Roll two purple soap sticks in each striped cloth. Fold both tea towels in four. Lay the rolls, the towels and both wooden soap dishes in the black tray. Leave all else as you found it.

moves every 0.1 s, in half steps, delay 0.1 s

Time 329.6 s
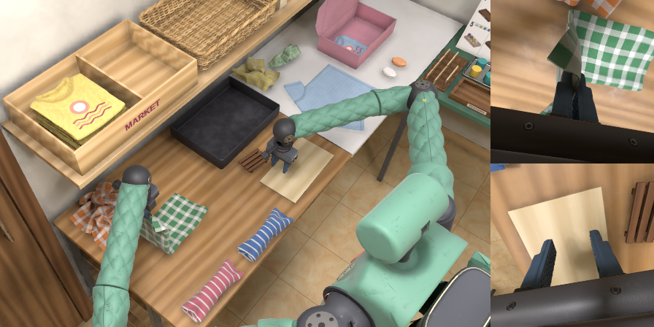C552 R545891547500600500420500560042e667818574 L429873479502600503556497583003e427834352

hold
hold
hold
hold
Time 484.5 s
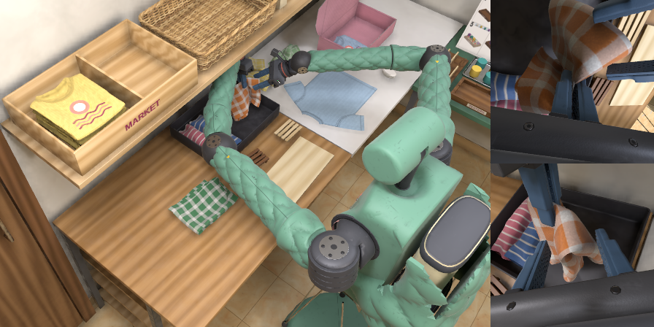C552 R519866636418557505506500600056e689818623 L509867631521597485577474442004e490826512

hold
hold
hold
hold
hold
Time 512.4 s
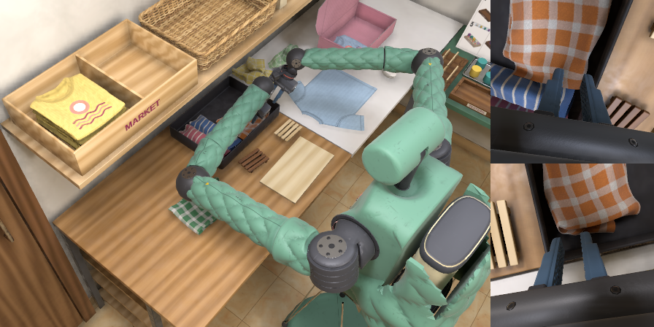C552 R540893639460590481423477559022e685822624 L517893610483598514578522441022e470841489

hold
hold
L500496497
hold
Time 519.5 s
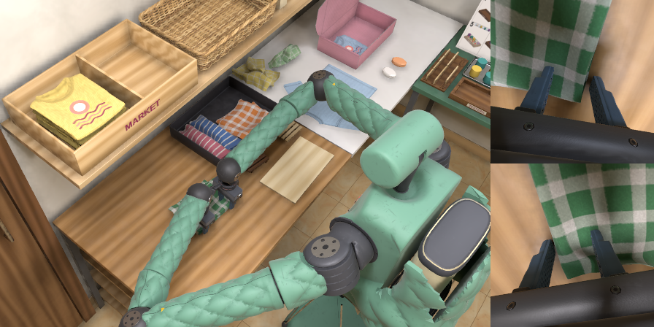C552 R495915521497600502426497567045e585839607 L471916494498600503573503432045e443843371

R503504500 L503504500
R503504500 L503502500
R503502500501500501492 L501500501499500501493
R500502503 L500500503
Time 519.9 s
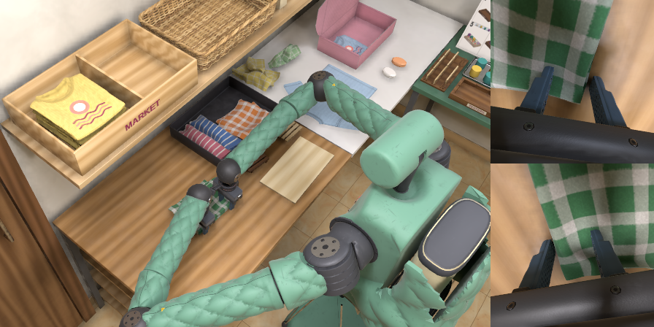C552 R495916521497600502426496567045e585840607 L471916494498600503573503432045e443843371

R497504503500500500487 L499500504500500500490
R496502504 L497500503
R499502504500500500492 L497502503501500501492
R497504506501500501500 L496502504
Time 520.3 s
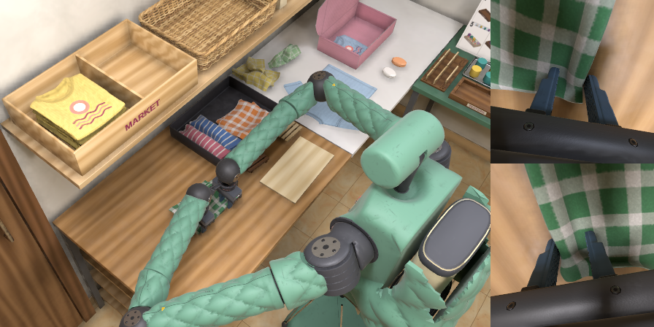C552 R494916522497600503426496567025e585839607 L471916494498600503573504432026e443843372

R499504504501500501493 L497502506501500501493
R497502506 L496502504
R499502504500500503494 L496500504500500503492
R497502506501500504500 L496502504501500504500
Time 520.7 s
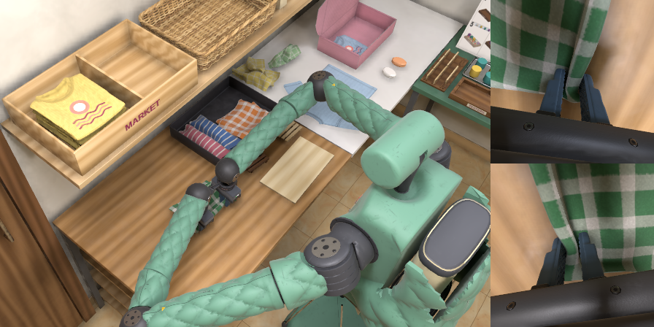C552 R493916522496600504426494567013e585839607 L470916495497600504573505432015e443843372

R499502507503500503494 L496502504503500503493
R497502506503500503500 L497502503503500503493
R497502506503500503495 L497502503501500504495
R500502506503500503495 L499502501501500504495
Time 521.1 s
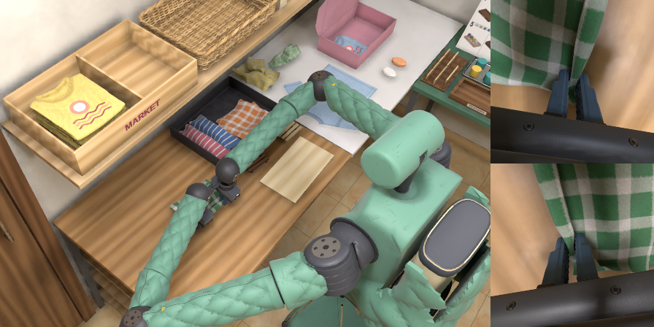C552 R492916523493600505426492567009e585839607 L469916496495600506573508432011e443843372

L499502501501500501495
hold
hold
R503504503 L501504499
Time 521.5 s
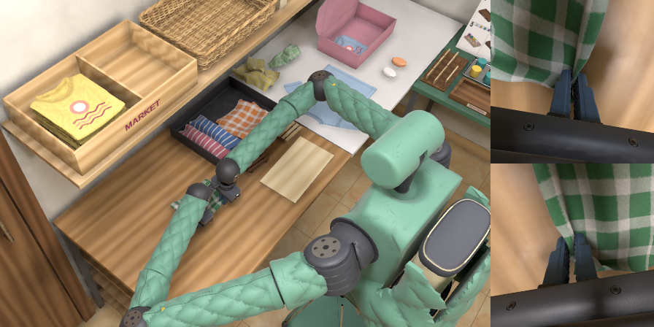C552 R492916524492600506426490567009e585839607 L468916497494600507573509432006e443843372

L501502499
hold
L501504499499500501490
hold
hold
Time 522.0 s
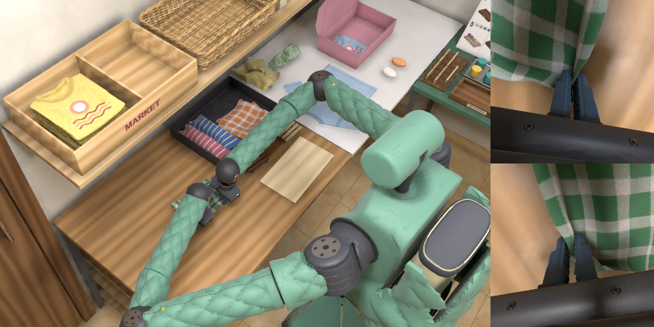C552 R492916524493600506426490567009e585839607 L468916497493600507573510432005e443843372

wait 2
R503498503 L501502499
R501492501 L501496499
R500486503503502500500 L500492500497498500500
R501480501 L501488499
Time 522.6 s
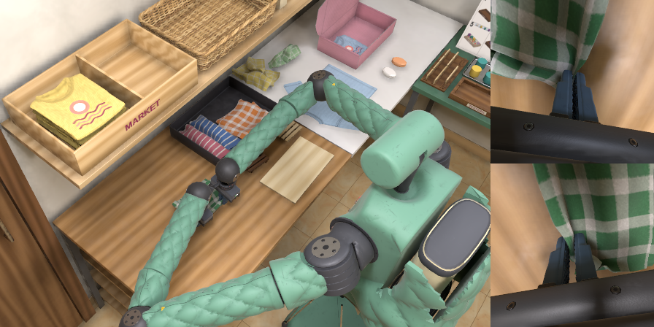C552 R492916524493600506426490567009e585839607 L468915497493600507573510432003e443843372

R503474503 L501482501
R503472503 L501476501
R501470504 L500472503
R500470503 L499470501
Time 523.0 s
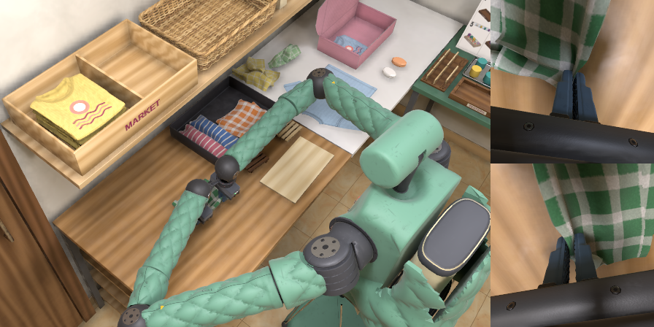C552 R491911524493599507427490567009e584836607 L468912498493600506574509433003e442842373

R499468504 L499468501
R499468504 L497466503
R500478503 L500476503
R501488501
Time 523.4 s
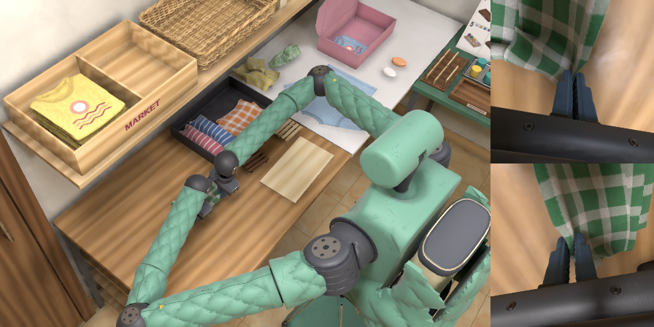C552 R491905525493599507427490567009e584834608 L467906498493600506574509433003e442840373

hold
hold
R499482507 L497482506
R494466511 L492464511
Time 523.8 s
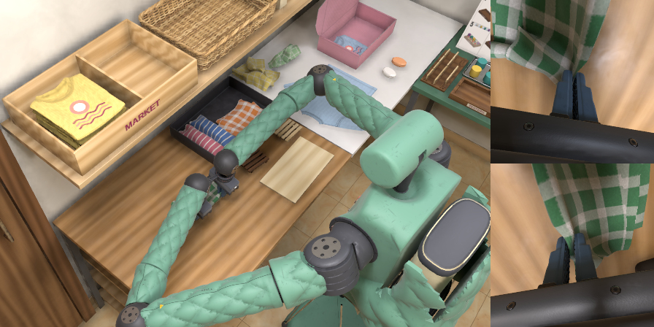C552 R490905525493599507427490567009e584833608 L467905498493600506574509433003e442840373

R490454516e499476504 L490452516501498501500
R493456516500498500500e497476503 L493454516
R495454517e499474504 L495454517
R496452516500498500500 L496452518
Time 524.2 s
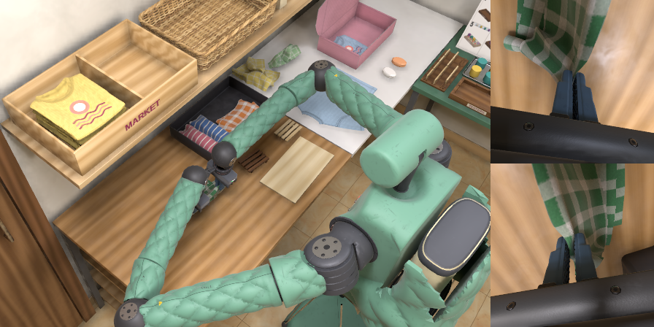C552 R488896528493599507426490567009e584828609 L465897502493600507574510434003e441837375

R496452516 L497450517501498501500
R497450517 L499448518
R500448520501498501500 L500448520e490480524
R503448520 L505448521501498501500e492484531
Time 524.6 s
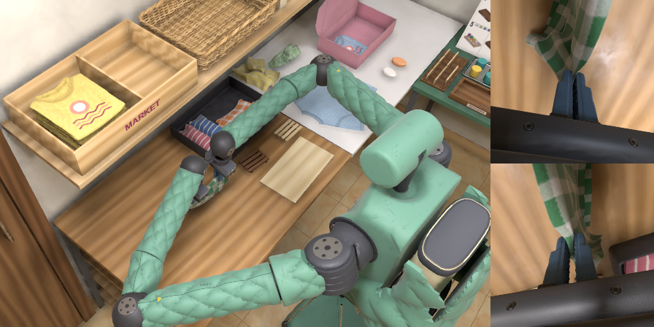C552 R487887531492599507426490566009e585823610 L464887505492599507575510434003e439834378

R505444524500498503500 L506444523e492486531
R506444525 L509446523e492488531
R509442528501500501500 L510442527501500504500
R512442528501498501500 L513442530
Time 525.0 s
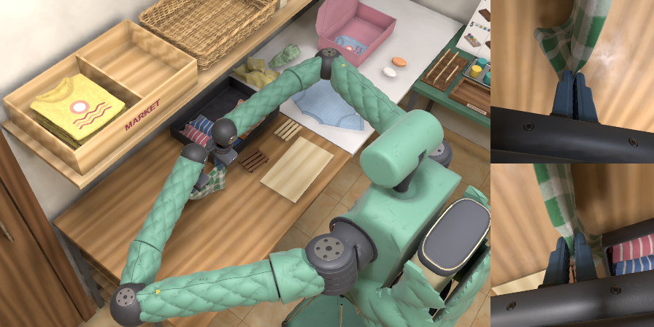C552 R487876536491599507425488565009e589817613 L465876510492599508575511435003e438830383

R515442528503498503500 L515442528501498501500
R515444528 L513444527501498501500
R512464517 L512462517
R506482508
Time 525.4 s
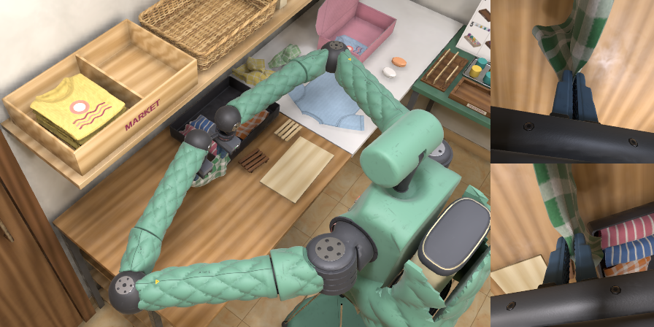C552 R490865542489599509425486565009e593811616 L467865516490599509575513436003e436827391

hold
hold
hold
hold
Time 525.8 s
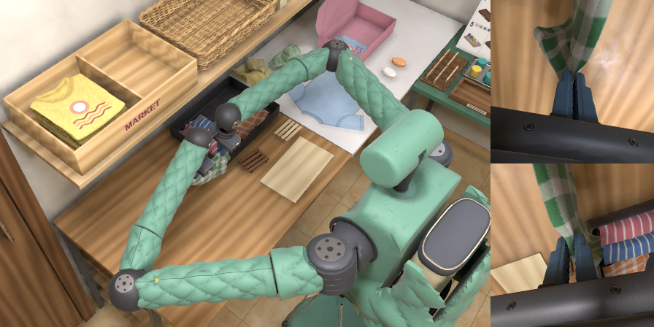C552 R490865542490599509425487565009e594810616 L467865516490599509575513436003e436826392

hold
hold
hold
hold
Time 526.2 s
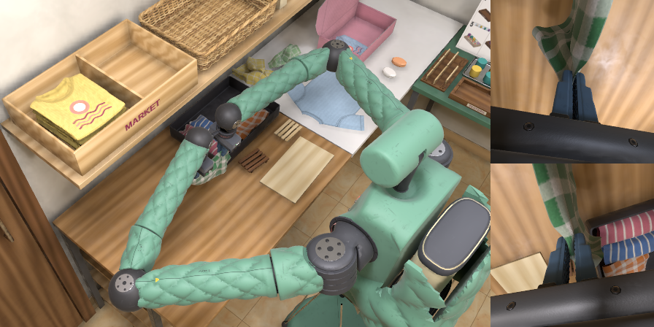C552 R490865542490599509425487565009e594810616 L467865516490599509575514436003e436826392

hold
hold
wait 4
R505498532501498501500e517496508 L506496531501498501500
R507496565503496503500 L511494564503496503500
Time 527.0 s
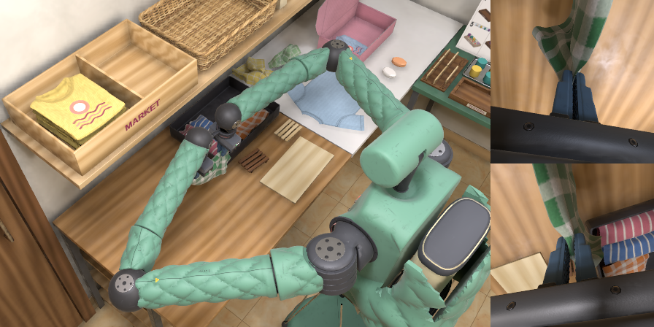C552 R490865543490599509425487564009e594810616 L467865516490599509575514436003e436826392

R510494588503496506500 L514494583503496506500
R510496588 L511496583
R508496583504498504500 L511496580503498506500
R508494581506496503500 L510494579504496504500e507502585
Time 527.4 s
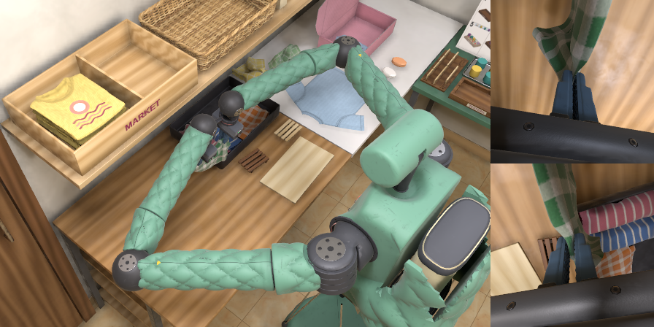C552 R491865560487599510424484562009e604809620 L469865533487599510577516438003e436828407

R508494581504496504500 L511494578504496504500e508500583
R508496581504496504500 L511496578504496504500
R508498583 L512498582
R508496583503498503500 L511496580503498506500
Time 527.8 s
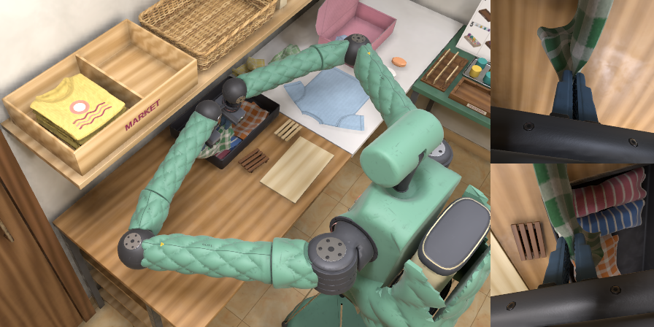C552 R492865576484598512422480560009e614809623 L471864549485598512578520440003e437827423

R508496586e535500509 L510496585
R508498586503500503500 L508498586
R507498585503500503500 L507498585503500503500
R507500588503500503500 L507500585
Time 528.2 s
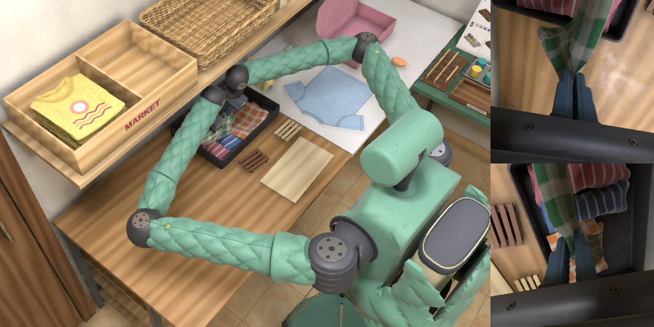C552 R493865594483598514422478559009e622808625 L472865567483598512578521441003e440827440

R507500585503500503500 L507500585504500504500e529496582
R508500583503500503500 L507500585
R508500581503500503500 L507500582503500503500
R508500575503500503500 L508502575503500503500
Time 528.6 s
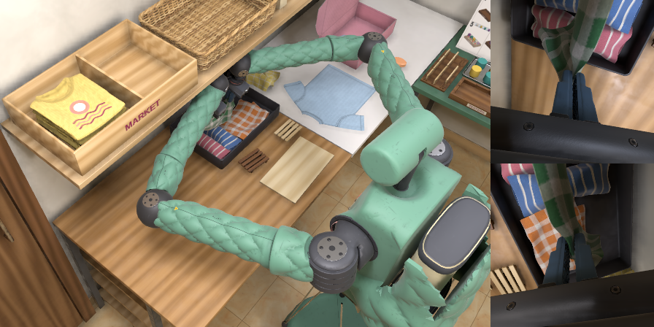C552 R495865613481597515423476559009e629809627 L474865585481597514577523441003e446826456

R509500571503500503500 L509500571
R511502564e510506501 L511500564503500503500
R512502559e504504501 L511502558e536502563
R512502556 L513504555e536502558
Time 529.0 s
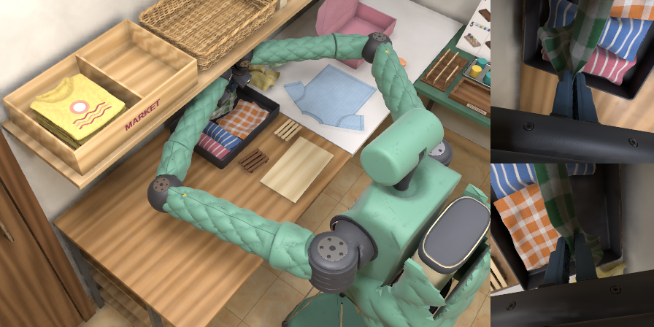C552 R496867627480597516423474558008e634810628 L476866600480597515577525441003e452826469

R512504554 L513504552e538502556
R513510552 L513512549e540510559
R512510548501500501500 L512512548e540508556
R513510546 L515510545e540508553
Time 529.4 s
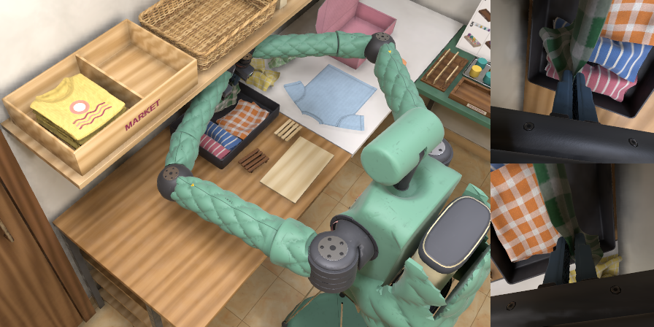C552 R499869639480597515423474558009e637810628 L478868611479597515577525441003e458825479

R513512544 L515510542e540510550
R515512539 L516512538e539510546
R515512537 L516514535e540510548
R513512532 L513514530e537510542
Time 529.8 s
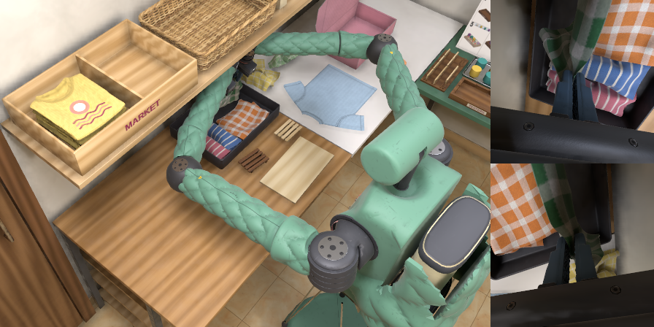C552 R502872648479597516423474558008e639811628 L481872621479597515577525441003e464826487

R509506517 L510508518
R504502504
hold
hold
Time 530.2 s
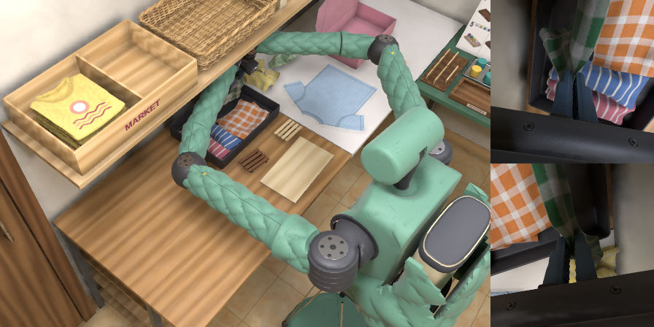C552 R503874652479596516423474558008e641812628 L483874624479597515577526441003e468827491

hold
hold
R500496497 L501496496
R500496494 L500496494
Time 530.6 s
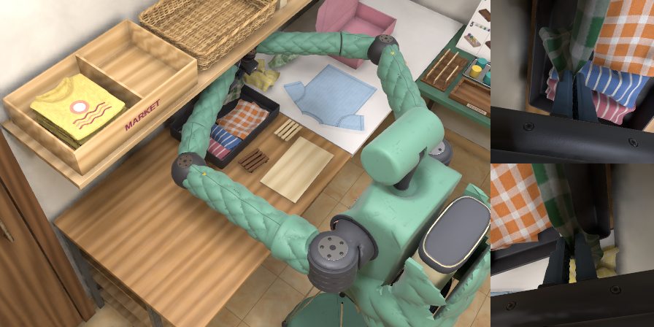C552 R503874652479596516423474558008e641812628 L483874624479597515577526441003e468827491

R498494493
hold
hold
hold
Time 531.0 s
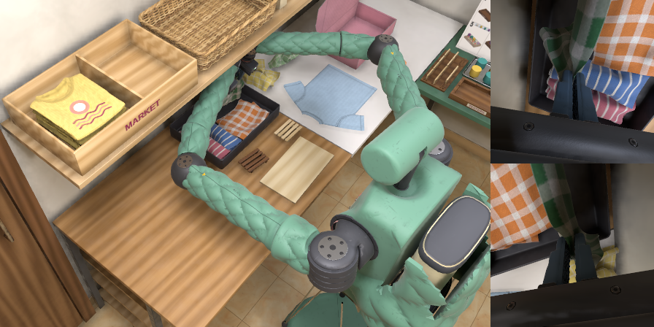C552 R503874652479596516423474558008e641812628 L483874624479597515577526441003e468827491

hold
hold
R503508497 L501508496
R503518497 L504518496503500500500
R506524497 L506526494
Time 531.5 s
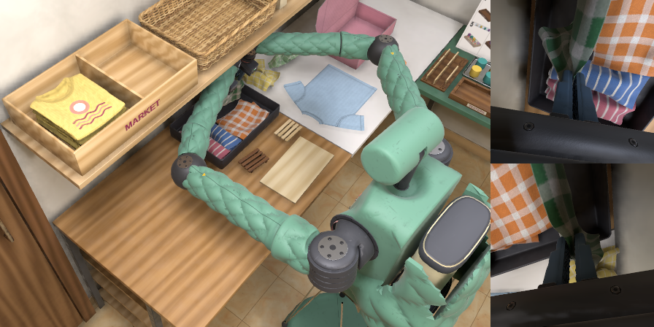C552 R503875652479597516423474558008e641813628 L483875624479597515577526441003e468827491

R506524497 L507524493
R507524496 L510524493
R508524494 L511524491
R511522491 L513524490
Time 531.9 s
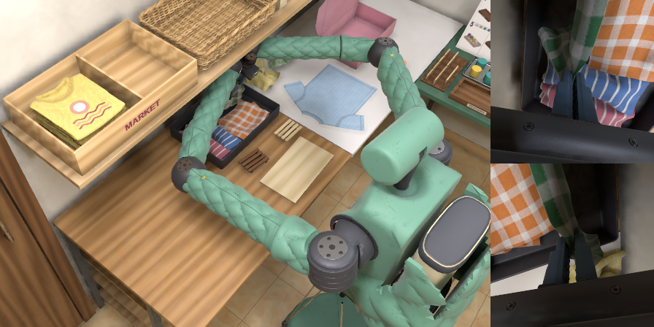C552 R504881652479596516423474558008e642815628 L484881623479597516577526442003e468831490

R515522490 L514522488
R518522487 L517522486
R521522487 L521522484
R521522484e501514499 L524522481
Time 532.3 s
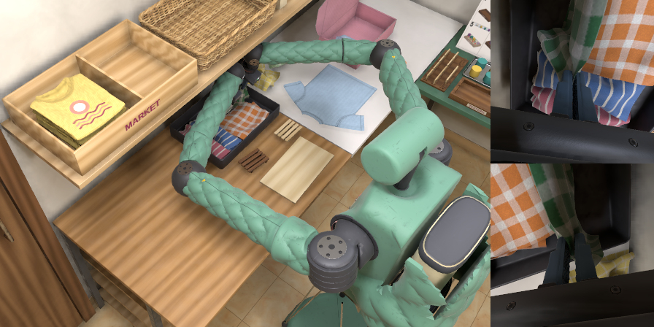C552 R507886650479596516423474558008e644818628 L487886621479596516577526442003e468834489

R522522483e501514499 L524522481
R524522481e504514499 L524522481
R524522481e504518499 L525522480
R522520483e504516499 L524522481
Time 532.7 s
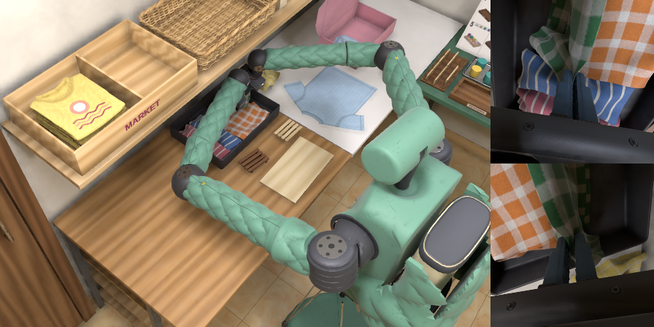C552 R512892647479596516423474558008e648819628 L492891618479596516577526442003e467837487

R522518483e504516499 L524520481
R522520483e504516499 L524520481
R525522483e504516499 L525520480
R527522481499500499500 L525520480
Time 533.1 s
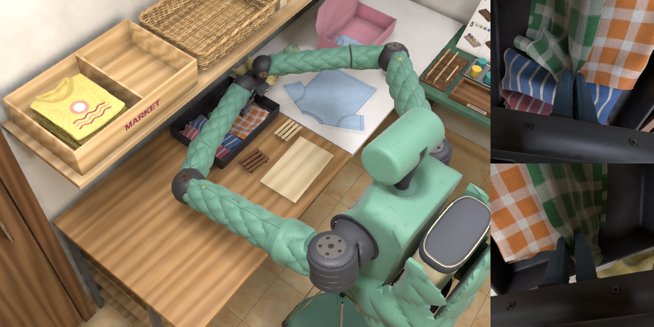C552 R516896644479596516423474558008e652821628 L497896615479596516577526442003e467841486

R525520480 L525520480e509514506
R524518481 L525520480
R522516483 L524518481
R521514484 L521516481
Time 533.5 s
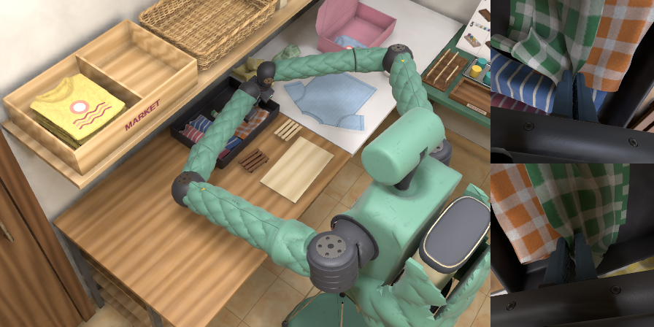C552 R522901640479597515423474558008e657823628 L503901611479596516577526442003e467843485

R520514483 L521514481
R518512484 L518510484
R515508487 L517508486
R514506488 L515508487
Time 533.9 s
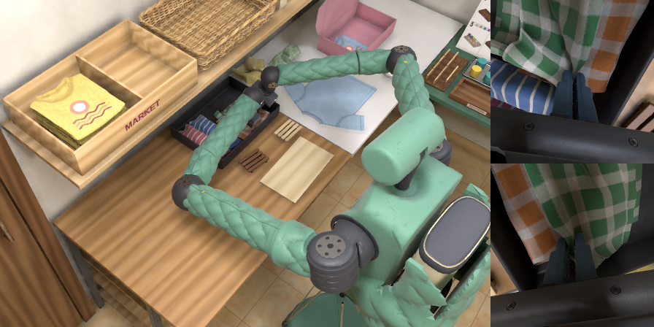C552 R525905638479597515423474558008e660824627 L507904609479596516577526442003e467846483

R514506488 L514508486
R513504490 L513506487
R511504491 L511504489
R508500494
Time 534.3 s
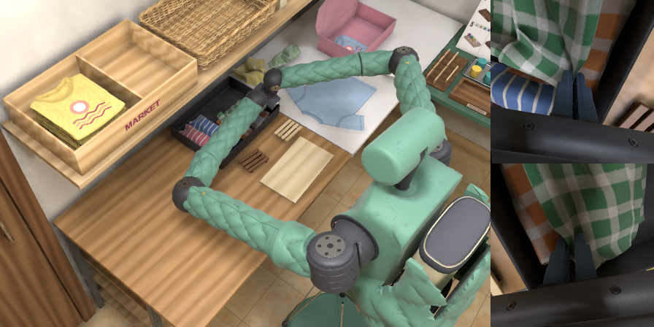C552 R528906636479597515423474558008e663825627 L509906607479596516577526442003e467848483

R504498496
hold
hold
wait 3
L499496499500498500511
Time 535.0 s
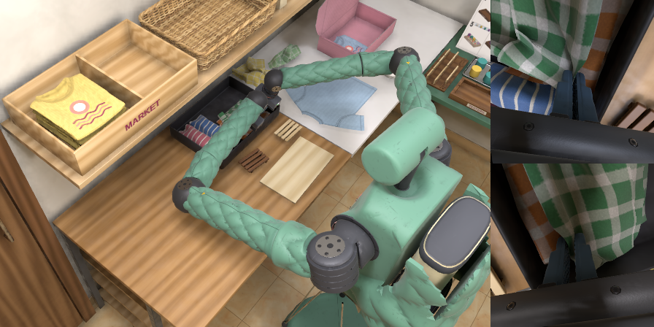C552 R529907636480597515423474558008e664825627 L510907606479597516577526442003e467848483

L499496501500498500517
L499494501
hold
L500490497
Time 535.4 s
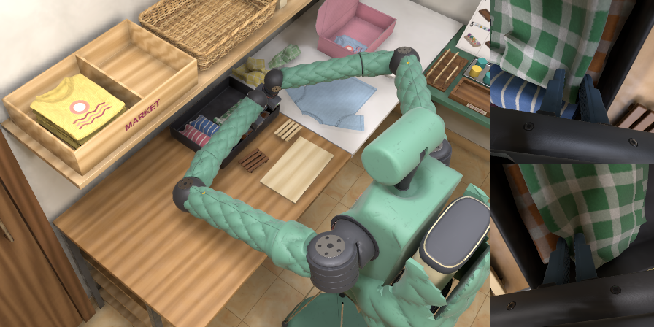C552 R529907636480597515423474558008e664825627 L510906607479597516577526442020e468848483

L503486494
L504478493499500499500
L506474491
L506468491499500499500
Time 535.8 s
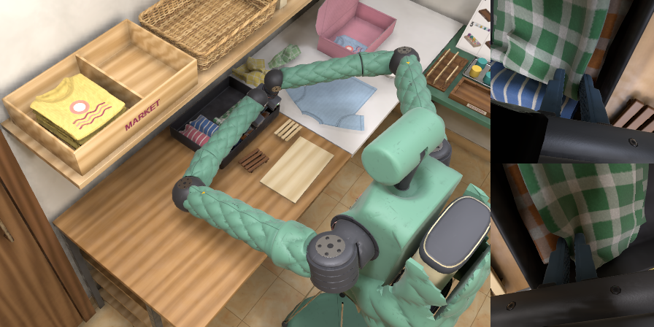C552 R529907636480597515423474558008e664825627 L510904606480597515577525442020e467847483

L504468490499500499505
L500470494496500496500
L492472500494500492505
L482472510493500490500e509486517
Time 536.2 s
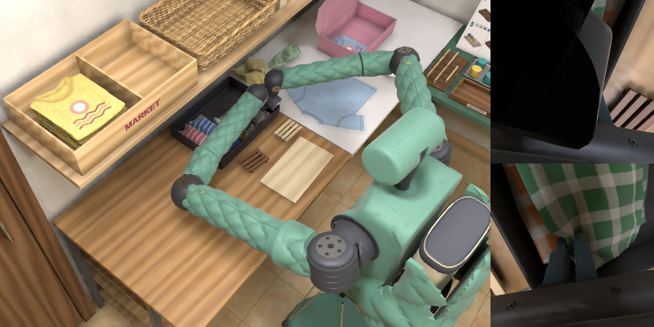C552 R529907636480597515423474558008e664825627 L511898605482597513578522441030e466845483

L471472516491500489505
L465472522491500489500
L461478523493500490500
L473484516
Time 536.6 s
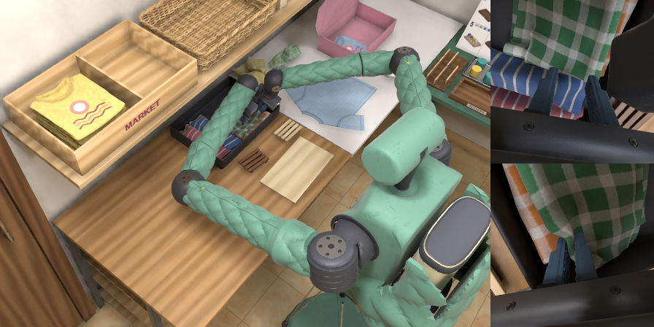C552 R529907636480597515423474558008e664825627 L504893609490599507579513440035e467842485

L490490504500500497500
hold
L500496497500500500500
hold
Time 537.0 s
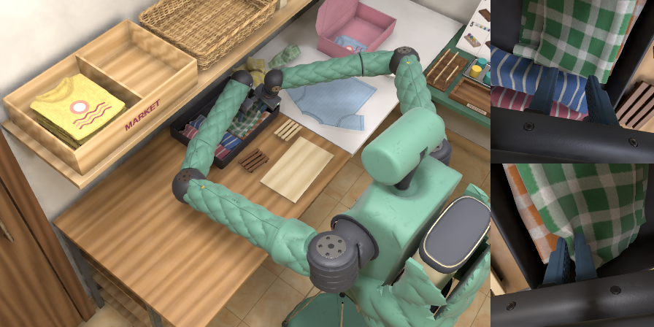C552 R529907636480597515423474558008e664825627 L502892611492599506580511440035e467841486

hold
R499496499501500501524
R499492499
R500490497
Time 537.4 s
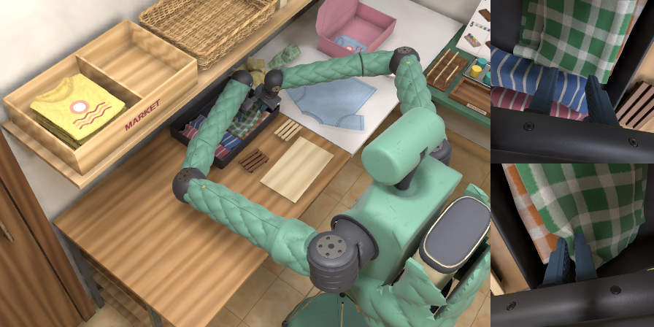C552 R528907636479596516423474558008e664825627 L502892611491599506579510440035e468841487

R501488496
R503488494
R504484493
R507482493
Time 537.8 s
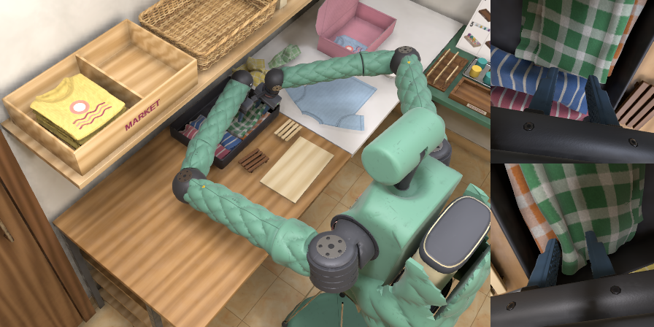C552 R529905635479596516423474558032e664824627 L502892611491599506579511440035e468841487

R510478490
R513474490e499490501
R514472488
R515468487500502497500
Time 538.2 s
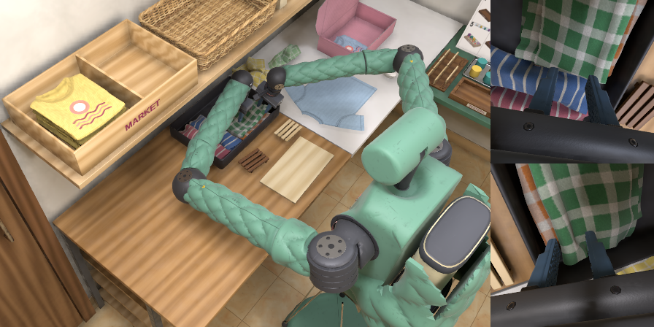C552 R531901634479596516423474558032e666822627 L502892611491599506579511440035e468841487

R518468484497500494500
R522462483496500493500
R524460481494500494500
R517472488
